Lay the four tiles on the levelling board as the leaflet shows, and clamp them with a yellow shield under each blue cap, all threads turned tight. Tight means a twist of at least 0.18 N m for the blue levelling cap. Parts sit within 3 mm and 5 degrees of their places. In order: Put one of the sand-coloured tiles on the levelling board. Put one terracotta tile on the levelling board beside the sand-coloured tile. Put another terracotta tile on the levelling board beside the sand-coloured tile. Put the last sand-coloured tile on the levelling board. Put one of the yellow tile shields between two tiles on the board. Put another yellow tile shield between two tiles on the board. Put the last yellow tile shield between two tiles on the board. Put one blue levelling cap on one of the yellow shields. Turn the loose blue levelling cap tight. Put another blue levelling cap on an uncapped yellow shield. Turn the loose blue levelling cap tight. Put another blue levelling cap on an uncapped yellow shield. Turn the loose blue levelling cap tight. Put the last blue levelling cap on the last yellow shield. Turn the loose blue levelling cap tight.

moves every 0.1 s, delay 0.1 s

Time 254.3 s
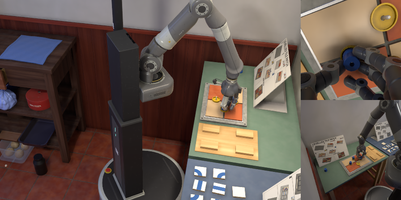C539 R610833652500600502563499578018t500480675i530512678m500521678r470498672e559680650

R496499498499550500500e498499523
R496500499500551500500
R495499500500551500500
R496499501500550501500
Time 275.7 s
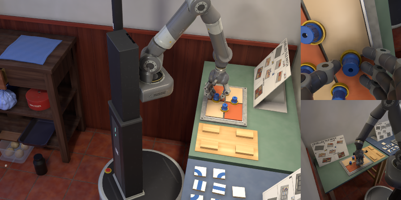C539 R599832676501600500410501543036t500469676i530529678m500528678r470528678e555677652

R500500499500454500500
R500500500500471500500
hold
hold
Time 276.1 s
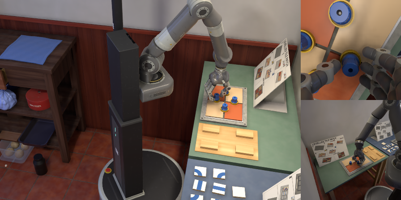C539 R599832675500600500402501481036t500469676i530529678m500528678r470528678e557678645

R500500500
Rt500505500i500496500m500496500r500496500
Rt500506500i500495500r500495500
Ri500495500m500496500
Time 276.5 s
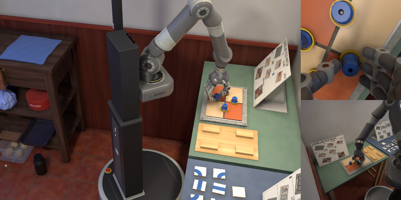C539 R599832676500600500402500480033t500471676i530527678m500527678r470527678e557679645

Rt500506500i500495500m500496500r500495500
Rt500500499i500495500m500496500r500495500
Rm500499500
Rt500511497i500497499m500496499r500497499
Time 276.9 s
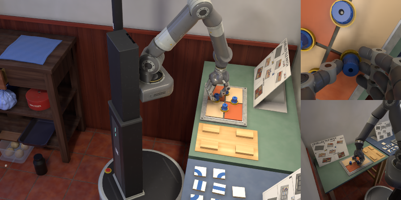C539 R599832676500600500402500480027t500473676i530521678m500524678r470521678e557678645

Rt500521493i500493497m500492497r500494497
R500500500500503500500t500526490i500490496m500489496r500491496
R499500500500522501500t500522491i500493497m500488496r500493497
R498500499500541501500t500519492i500496499m500486496r500496499
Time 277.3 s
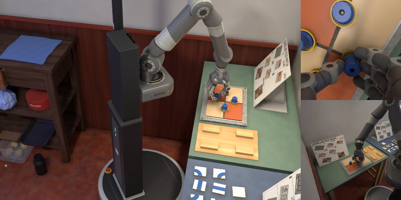C539 R599832676500600500401500487024t500478675i530513675m500525678r470514675e557679645

R497500499500550500500t500516494i500500501r500500501
R497499500500551500500t500514495i500501501m500486496r500502501
R498499500500551500500t500512496i500502501m500488497e495496520
R498500500500552500500t500511496i500503501m500490497r500503501
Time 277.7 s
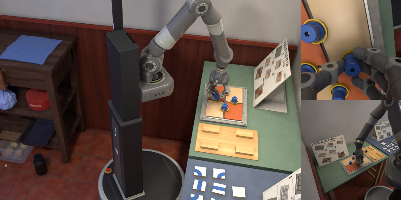C539 R599832675500600501418500557024t500478675i530512675m500525678r470513675e556677651

R498499501500552500500t500509497m500491498
R499499501500551500500t500509497i500503501m500490497r500502501
R499500501500551500500t500508497
R499500501500551500500r500502500
